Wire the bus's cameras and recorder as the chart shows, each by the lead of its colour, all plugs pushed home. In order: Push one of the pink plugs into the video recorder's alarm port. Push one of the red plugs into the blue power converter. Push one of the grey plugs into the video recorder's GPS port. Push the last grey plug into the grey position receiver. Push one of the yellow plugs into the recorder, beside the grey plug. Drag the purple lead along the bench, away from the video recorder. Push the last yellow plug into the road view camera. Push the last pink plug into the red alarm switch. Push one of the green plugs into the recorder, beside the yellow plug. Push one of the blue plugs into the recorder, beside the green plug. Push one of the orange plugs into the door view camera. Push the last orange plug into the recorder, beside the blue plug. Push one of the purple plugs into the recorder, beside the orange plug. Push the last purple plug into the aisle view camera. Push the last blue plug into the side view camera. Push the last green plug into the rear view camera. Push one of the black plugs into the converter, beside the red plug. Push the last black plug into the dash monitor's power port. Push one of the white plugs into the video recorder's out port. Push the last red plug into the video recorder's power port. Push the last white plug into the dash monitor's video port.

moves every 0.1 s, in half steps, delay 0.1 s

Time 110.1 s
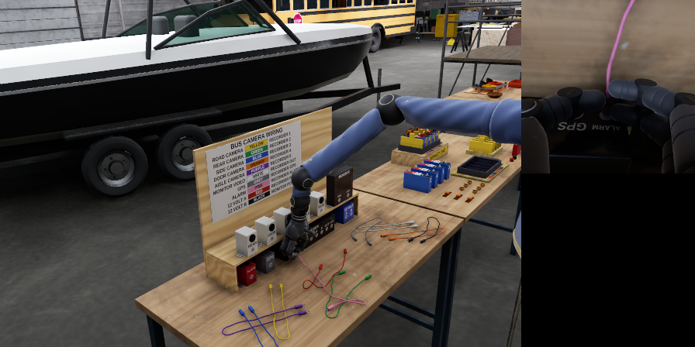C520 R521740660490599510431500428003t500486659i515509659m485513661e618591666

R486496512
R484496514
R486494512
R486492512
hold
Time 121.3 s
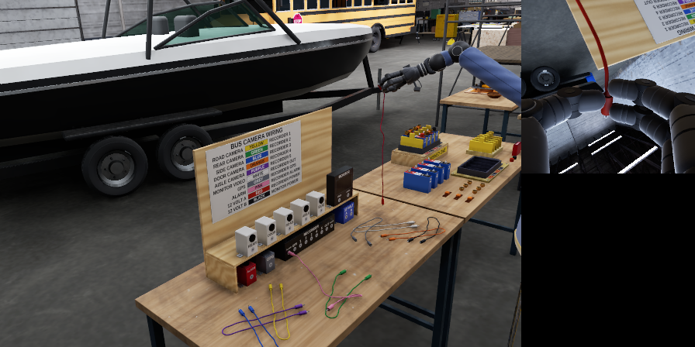C520 R634591773413544522458454422003t500485659i515509659m485512661e769600675

R531498549506504499500
R526498540504504499500
R522496532504504499500e484494510
R517494523
R512494516502502500500
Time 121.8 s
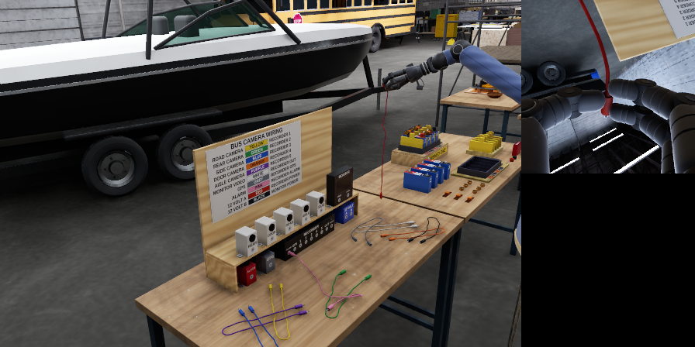C520 R641591785414543526455458421003t500485659i515509659m485512661e767598677

R507496507
hold
hold
hold
hold
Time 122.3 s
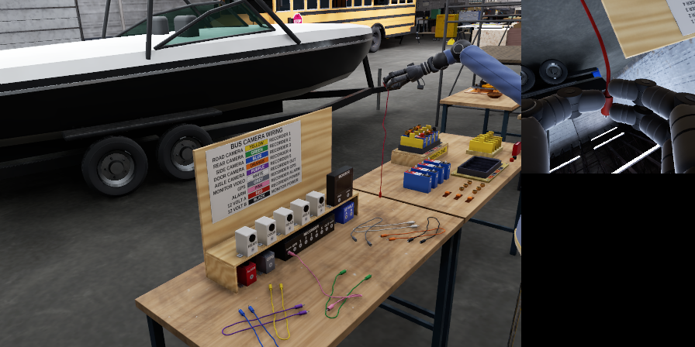C520 R642591788414543526455458421003t500485659i515509659m485512661e767597677

hold
R501496494
hold
hold
hold
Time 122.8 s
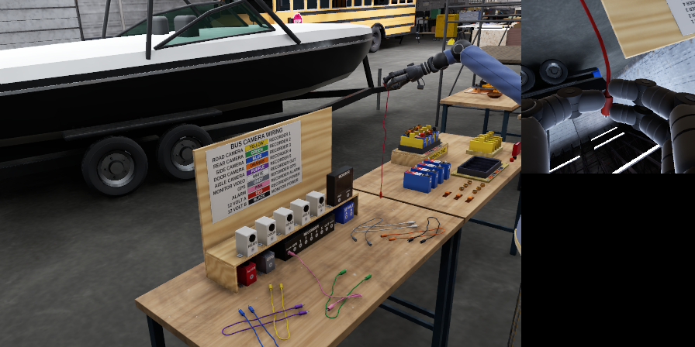C520 R642591787414543527455458421003t500485659i515509659m485512661e767597677

hold
R500514484500500498500
R500536470499500494500
R503562454496500487500
R502582444495500481500e520510489
